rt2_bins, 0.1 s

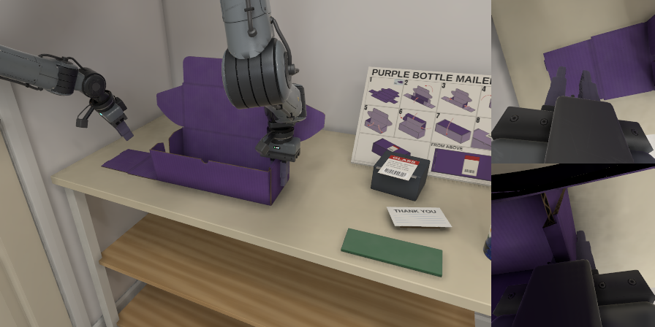R 314 -230 39, 0 0 -100, 5 -100 0, 13. L 288 285 98, 44 -1 -90, -35 -92 -16, 23. Base. Camera -510 -564 567, 78 41 -47, 45 -89 -3

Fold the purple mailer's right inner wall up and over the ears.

0 128 128 128 128 128 128 230 128 138 123 121 129 139 206 128 128 128
